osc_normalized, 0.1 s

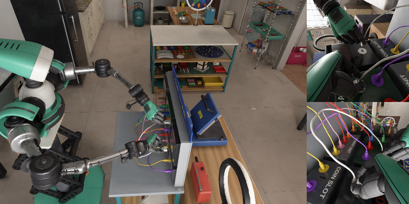R 660 -216 990, 77 2 -63, -2 100 0, 4, tips 15 35 125, 15 62 125, 6 45 63, -10 43 56, -22 42 51. L 674 -77 1047, 77 0 -64, 0 100 0, 0, tips 15 -33 124, 17 -53 126, 6 -44 74, -9 -40 66, -21 -39 59. Base. Camera 566 -889 1840, 5 78 -62, 100 -6 2

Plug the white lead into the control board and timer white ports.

[0.000, 0.000, 0.000, 0.000, 0.000, 0.000, 1.00, 0.000, 0.000, 0.000, 0.000, 0.000, 0.000, 0.000, 0.000, 0.000, 0.000, 0.000, 0.000, 0.000, 0.000, 0.000, 0.014, -0.001, 0.000, 0.000, 0.000, 0.000, 1.00, 0.007, -0.049, -0.022, 0.013, 0.050, -0.028, 0.000, 0.000, 0.000, 0.000, 0.000, 0.000, 0.006, 0.000, -0.006, 0.000, 0.000, 0.000]
